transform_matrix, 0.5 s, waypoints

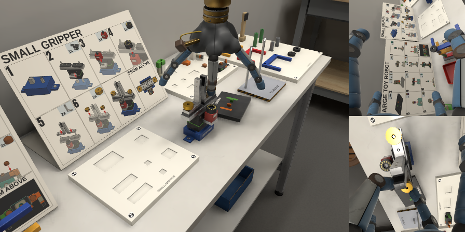R 705 -207 975, 0 0 -100, 59 -81 0, 21, tips 0 -20 179, 132 0 168, 0 20 179, -131 0 168. L 659 499 1186, 51 -70 -50, -86 -48 -19, 195, tips 0 110 179, 110 0 179, 0 -110 179, -110 0 179. Camera 296 391 1387, 55 -60 -58, -75 -67 -1
right matrix: 0.810 0.587 -0.002 0.705 0.587 -0.810 0.001 -0.207 -0.001 -0.002 -1.000 0.975; gripper: 0.021; thumb: 0.000 -0.020 0.179; index: 0.132 0.000 0.168; middle: 0.000 0.020 0.179; ring: -0.131 0.000 0.168
left matrix: 0.112 -0.855 0.506 0.659 -0.524 -0.483 -0.701 0.499 0.845 -0.187 -0.502 1.186; gripper: 0.195; thumb: 0.000 0.110 0.179; index: 0.110 0.000 0.179; middle: 0.000 -0.110 0.179; ring: -0.110 0.000 0.179

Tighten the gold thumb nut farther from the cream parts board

right matrix: 0.402 0.916 -0.001 0.704 0.916 -0.402 0.003 -0.207 0.002 -0.002 -1.000 0.975; thumb: 0.000 -0.021 0.179; index: 0.131 0.000 0.169; ring: -0.132 0.000 0.168
left matrix: 0.111 -0.855 0.507 0.659 -0.524 -0.483 -0.701 0.499 0.844 -0.188 -0.502 1.186
